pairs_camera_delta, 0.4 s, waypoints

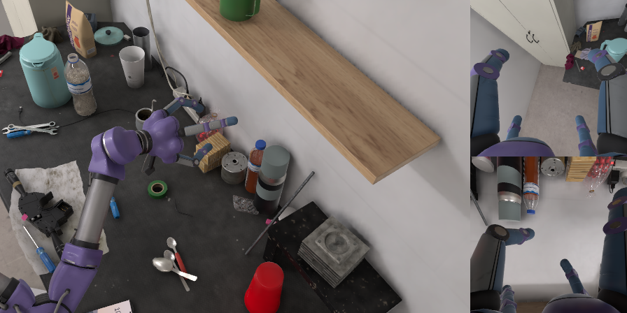R -89 -76 1248, 71 -22 67, -23 -97 -7, 84, tips 0 -52 179, 143 0 160, 0 51 179, -143 0 160. L -1102 -633 1117, 6 -7 100, 100 3 -6, 195, tips 0 110 179, 110 0 179, 0 -110 179, -110 0 179. Camera 1268, 7 -62 -78

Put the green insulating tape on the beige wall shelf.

R: position x=-55 y=+36 z=+53 rotation rx=+0.0 ry=-9.1 rz=+26.4 grip=+1 thumb thumb_x=+0 thumb_y=+0 thumb_z=+0 index index_x=+4 index_y=+0 index_z=-4 middle middle_x=+0 middle_y=+1 middle_z=+0 ring ring_x=-4 ring_y=+0 ring_z=-4 | L: position x=+0 y=+0 z=+0 rotation rx=+0.0 ry=+0.1 rz=+0.0
